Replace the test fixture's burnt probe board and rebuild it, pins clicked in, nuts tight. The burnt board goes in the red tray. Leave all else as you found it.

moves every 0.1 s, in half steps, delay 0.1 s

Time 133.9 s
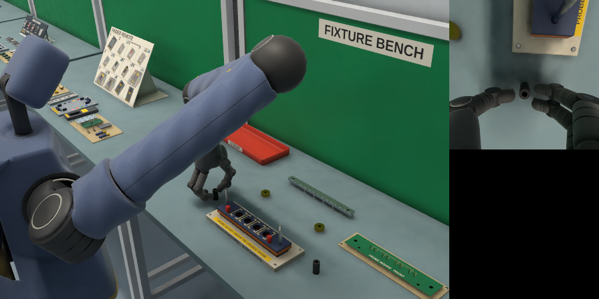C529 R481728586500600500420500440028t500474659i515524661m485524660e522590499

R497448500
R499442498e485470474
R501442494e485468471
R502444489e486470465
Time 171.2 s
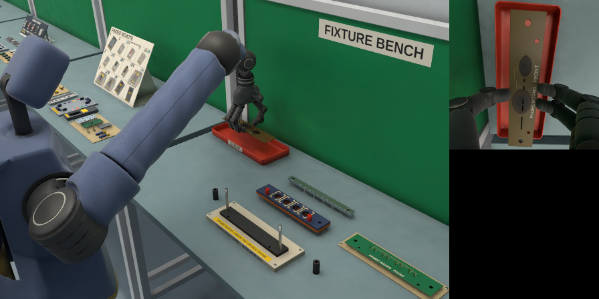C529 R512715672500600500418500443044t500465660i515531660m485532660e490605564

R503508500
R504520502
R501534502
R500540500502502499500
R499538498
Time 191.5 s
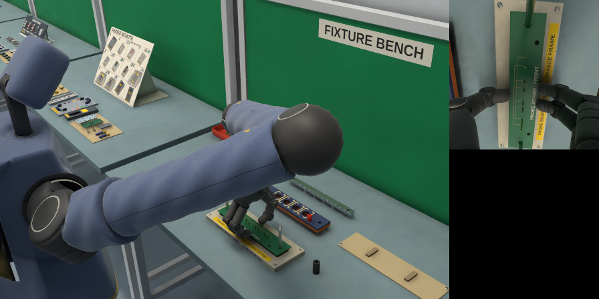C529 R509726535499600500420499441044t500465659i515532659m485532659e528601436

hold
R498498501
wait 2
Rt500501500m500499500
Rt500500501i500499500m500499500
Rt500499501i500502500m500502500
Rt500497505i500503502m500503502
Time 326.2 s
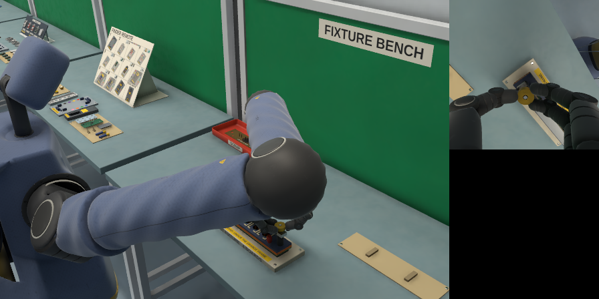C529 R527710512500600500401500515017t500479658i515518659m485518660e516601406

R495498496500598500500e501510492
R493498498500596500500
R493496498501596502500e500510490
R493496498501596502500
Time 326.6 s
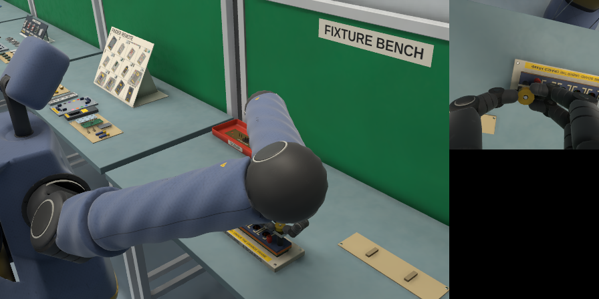C529 R527710512500600501436500577017t500479658i515519659m485519660e517602406

R493496498500596500500e502510493
R493496500500598500500
R493496500500598500500e502508496
R493498500501596502500
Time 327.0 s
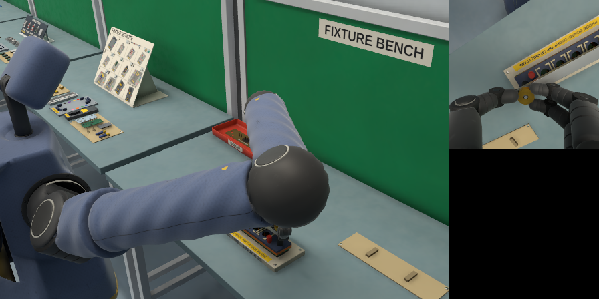C529 R526710511500600501512499599017t500480658i515519660m485519660e517604405

R494496502500596500500e502508496
R494496502500596500500
R494496502500594500500e503506498
R497496502501582502500
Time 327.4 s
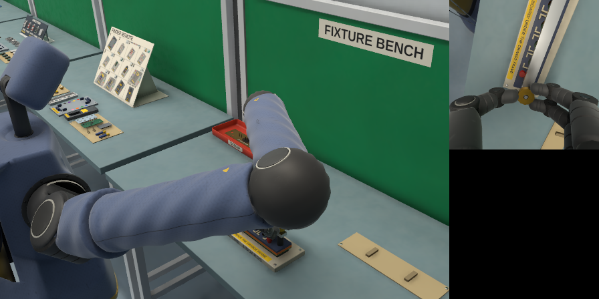C529 R526710512500600501574499567017t500480658i515519660m485519660e518605405

R497496502500562500500
R497496500500532500500
R497496500500510500500
hold
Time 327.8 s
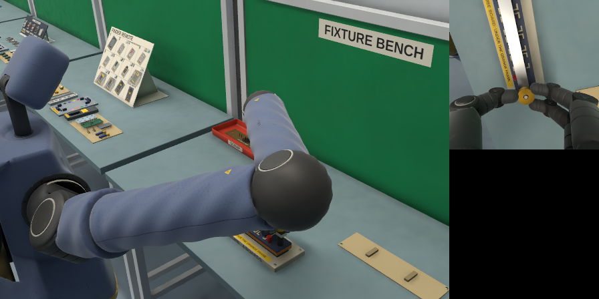C529 R526710512500600501594500535017t500480658i515519660m485519660e518605405

hold
R498496501500498500500t500504498i500496498m500496499e498498497
R498496501500494500500t500501500i500499500m500499500
R497496500500488500500t500499500i500501500m500501500
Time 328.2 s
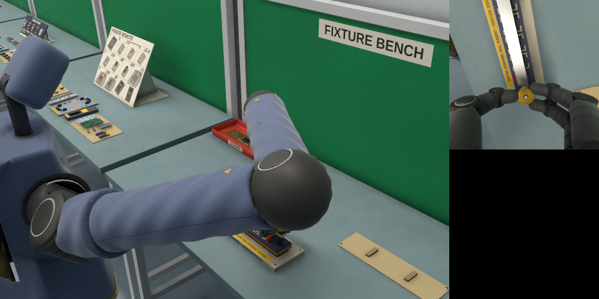C529 R526710512500600501593500536018t500479658i515519660m485519660e518604406

R497496500500480500500t500498500i500502500m500503500
R497496500500464500500t500497500i500503500m500504500
R497496500500446500500e496500495
R497496500499426498500t500498499i500502499
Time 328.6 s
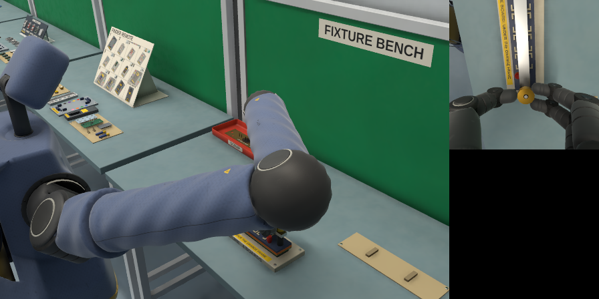C529 R526710512500600501584500555023t500477658i515522660m485522660e518605405

R498494501499410498500e498500497
R498496501500404500500e496500495
R500498500500404500500
R500498500499404498500t500499501e499500496
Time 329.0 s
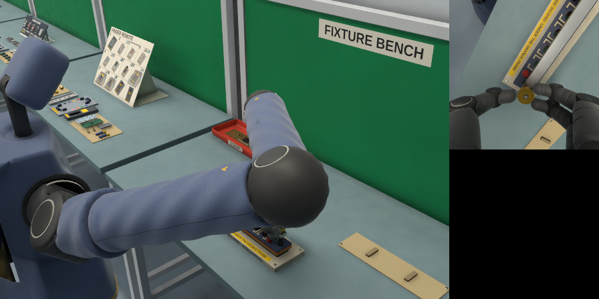C529 R526709511500600501524499597026t500475658i515524659m485523660e517603405

R498498501499404498500i500500501
R497496502500404500500e498498497
R498498501500404500500
R500496500500404497500e496498495
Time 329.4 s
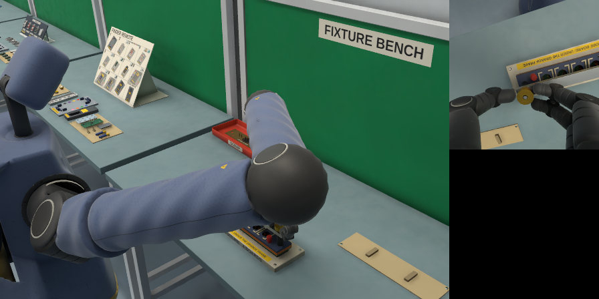C529 R526710512499600501454499589027t500474659i515524660m485523660e517602406

R498496501500402497500m500501500
R498496501499402498500e499498498
R498498501500404500500
R497498502500404500500e497496500
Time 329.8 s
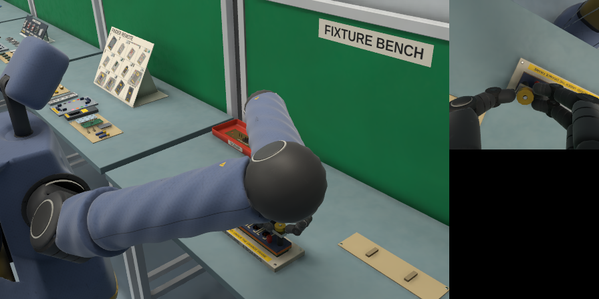C529 R527709512500600501410500544027t500474659i515524660m485524660e516601406

R497498502499404498500
R497496502499404498500e498496501
R497498502500404500500
R497498502500402500500e498498497
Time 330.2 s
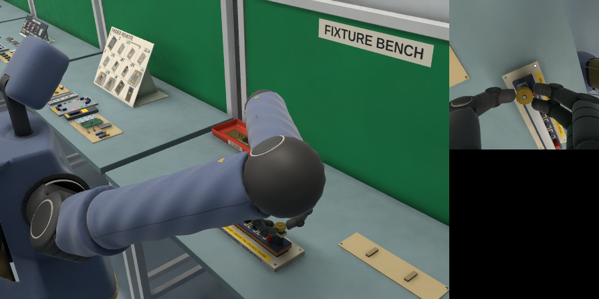C529 R527710512499600501406500465028t500474659i515524660m485524660e516600406

R498496501500402497500
R497496502500404497500e496496498
R496498501499404498500
R496496501499404498500e497498500
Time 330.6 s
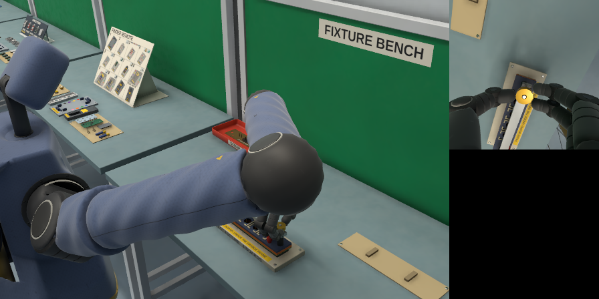C529 R526710512500600500453500412028t500474659i515524660m485524660e515598407

R497496502500404500500
R497496502500404500500e498498497
R496498501500404500500
R496498501499404498500e496494495
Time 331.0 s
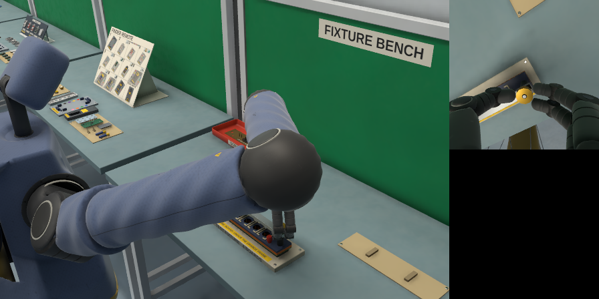C529 R526709512500600501515501401028t500474659i515524660m485524660e515597407

R497498500499404498500
R497496500500402500500e496498495
R496498498500402500500
R496498498502404499500e495500494
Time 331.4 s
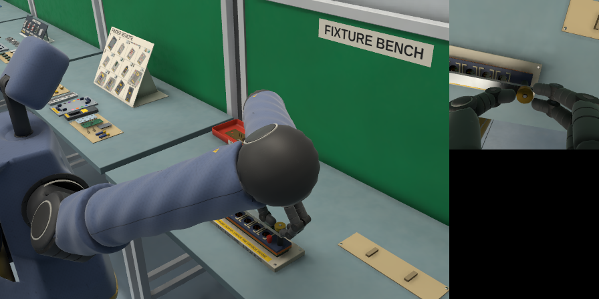C529 R526710512500600500582500443028t500474659i515524660m485524660e514596407

R496498501502408499500
R497498502500420500500
R497500500499438498500e500500500
R497498500499466498500
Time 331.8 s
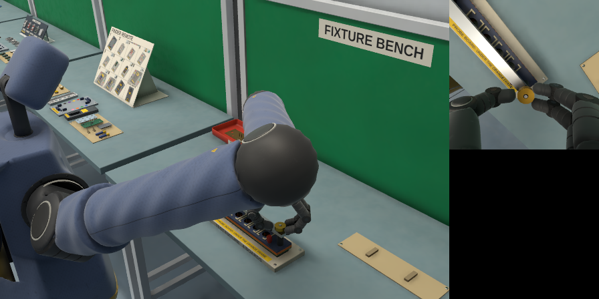C529 R526710512500600501600500494028t500474659i515524660m485524660e513595407

R497496500
hold
hold
R498498501500504500500t500505500i500495500m500495500
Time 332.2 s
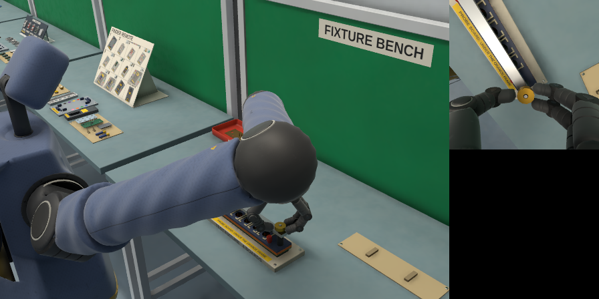C529 R526710512500600500600500504028t500474659i515524660m485524660e513594408

R498498501500508500500
R496498501500512500500t500505500i500495500m500495500
R496496501500518500500t500500499i500499499m500499499
R498498501500536500500t500502498i500497498m500498498
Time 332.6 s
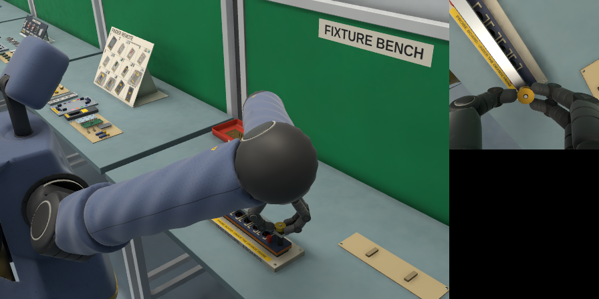C529 R526710512500600500600500495021t500477659i515521661m485521661e513595408

R498498501500554500500t500505497i500494497m500495497e502508496
R497496502500574500500t500506497i500494497
R498496504500590500500t500507497i500494498m500496499e504508495
R500496503500596500500i500494498m500496499
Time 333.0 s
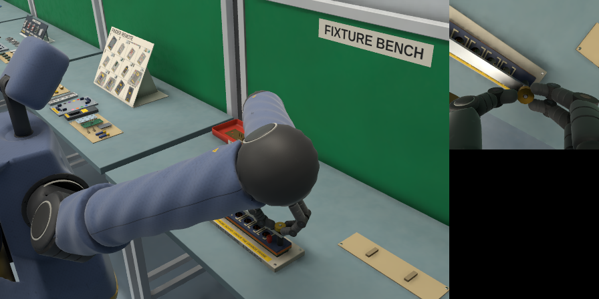C529 R526710512500600500584500445018t500478658i515519660m485518659e514596408

R498496501500596500500e504510492
R500496500500598500500t500507497i500494498
R500496500500598500500e502510493
R500498500500596500500
